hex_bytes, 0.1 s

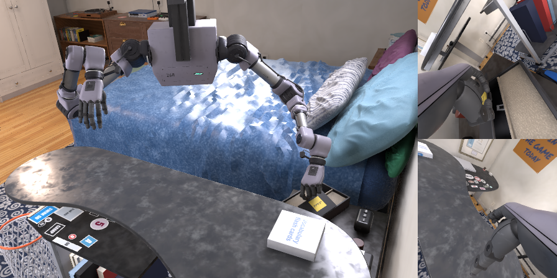R -417 540 1179, 0 100 0, -1 0 -100, 96, tips 15 -12 123, 26 105 124, 5 106 125, -16 106 122, -40 102 103. L 364 933 1165, 15 97 -18, 63 5 77, 6, tips 15 -31 108, 22 -60 109, 5 -44 67, -12 -41 59, -27 -39 54. Base. Camera 1621, -3 48 88, 100 5 0

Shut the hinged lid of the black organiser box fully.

80080080080080080000080080080080080080080080080080080080080080080083580E85180F7AA800F8B800800800800800800800800800800800800800800800800800800
